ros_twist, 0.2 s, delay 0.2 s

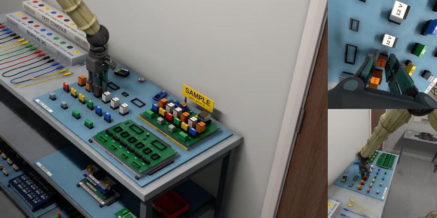R 784 -217 47, -1 0 -100, -100 5 1, 27. Base. Camera -365 -1565 1147, 63 54 -56, 68 -73 6

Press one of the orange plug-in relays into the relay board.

twist: {linear: {x: -0.008, y: -0.016, z: 0.139}, angular: {x: 0.00, y: 0.00, z: 0.00}}
gripper: {position: 0.000}
cmd_vel: {linear: {x: 0.000, y: 0.000}, angular: {z: 0.00}}
